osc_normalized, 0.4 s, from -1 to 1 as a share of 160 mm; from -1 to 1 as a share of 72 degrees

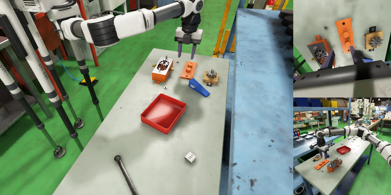R 787 62 94, 0 -1 -100, 100 -9 0, 49. Base. Camera 820 -701 536, -21 69 -69, 96 26 -4

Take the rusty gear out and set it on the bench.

[-0.466, -0.228, 0.008, 0.000, -0.002, 0.000, 0.52, 0.000, 0.000, 0.000]
